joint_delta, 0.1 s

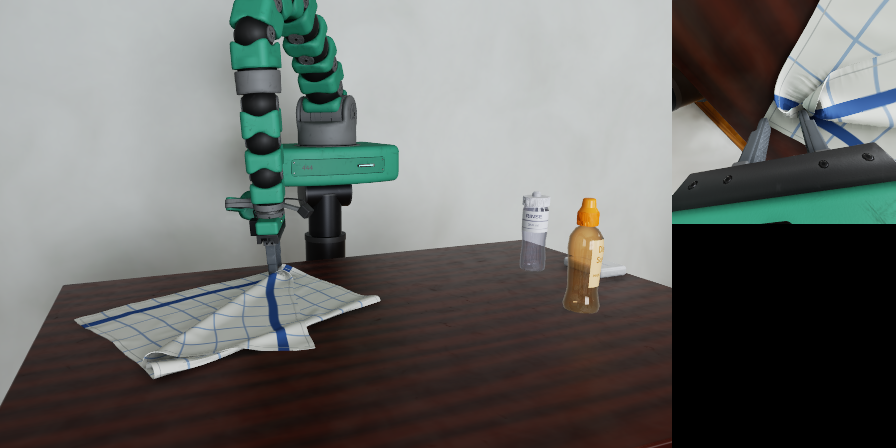R joints 37 18 1 32 -20 2 93, 319 -222 21, -11 8 -99, 92 -37 -13, 40. Torso joints 371. Camera 1467 -467 347, -93 32 -20, 33 95 -1

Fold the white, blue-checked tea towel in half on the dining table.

R507498493507503492501501
